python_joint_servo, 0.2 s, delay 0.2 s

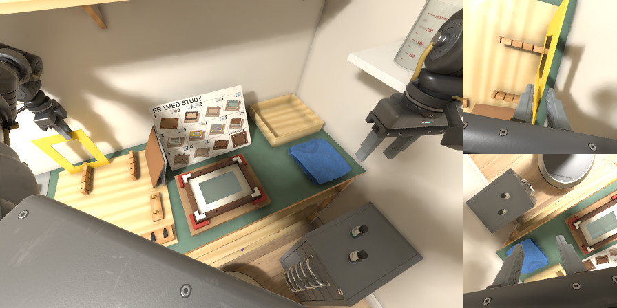R joints 132 24 -114 117 -67 32 157, 450 -170 462, 0 0 -100, -42 91 0, 50. L joints 92 64 -129 29 -71 32 11, 393 795 232, 0 0 -100, 75 66 0, 20. Torso joints 841. Base. Head 20 52. Camera 121 26 769, 58 21 -79, 34 -94 0
right.servo_j([2.305, 0.417, -1.987, 2.048, -1.178, 0.551, 2.739])
right.gripper.move(0.050)
left.servo_j([1.610, 1.120, -2.250, 0.505, -1.237, 0.560, 0.193])
left.gripper.move(0.020)
torso.move(0.841)
base.move(0.000, 0.000, 0.000)
head.move(0.348, 0.907)

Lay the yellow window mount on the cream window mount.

right.servo_j([2.305, 0.416, -1.987, 2.047, -1.178, 0.551, 2.738])
left.servo_j([1.610, 1.120, -2.248, 0.507, -1.238, 0.558, 0.194])
left.gripper.move(0.000)
head.move(0.347, 0.907)
